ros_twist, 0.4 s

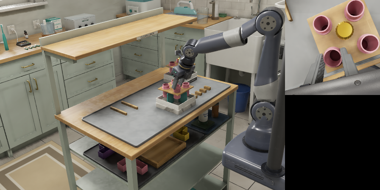R 475 67 150, 41 -4 -91, -8 -100 0, 32. Base. Camera -414 1158 761, 65 -63 -42, -71 -70 -5

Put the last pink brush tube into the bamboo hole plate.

twist: {linear: {x: 0.000, y: -0.001, z: -0.030}, angular: {x: 0.00, y: 0.00, z: 0.00}}
gripper: {position: 0.027}
cmd_vel: {linear: {x: 0.000, y: 0.000}, angular: {z: 0.000}}
